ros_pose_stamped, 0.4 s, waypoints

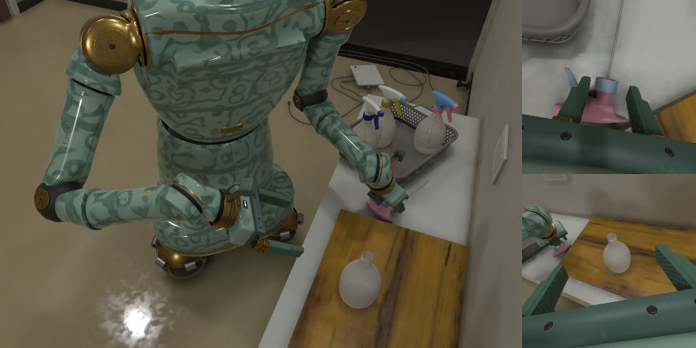R 538 -18 280, 22 86 -47, 97 -25 0, 110. L 382 381 23, -6 51 -86, 98 17 3, 46. Camera 1040 -292 959, -66 28 -69, 38 92 1
right_pose: {position: {x: 0.5378, y: -0.0181, z: 0.2796}, orientation: {x: -0.677, y: -0.524, z: -0.407, w: 0.318}}
right_gripper: {position: 0.1100}
left_pose: {position: {x: 0.3822, y: 0.3815, z: 0.0234}, orientation: {x: -0.616, y: -0.741, z: -0.183, w: 0.196}}
left_gripper: {position: 0.0456}

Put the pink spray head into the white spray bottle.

right_pose: {position: {x: 0.5379, y: -0.0181, z: 0.2794}, orientation: {x: -0.677, y: -0.524, z: -0.407, w: 0.318}}
left_pose: {position: {x: 0.3793, y: 0.3910, z: 0.0044}, orientation: {x: -0.616, y: -0.742, z: -0.184, w: 0.192}}
left_gripper: {position: 0.0406}
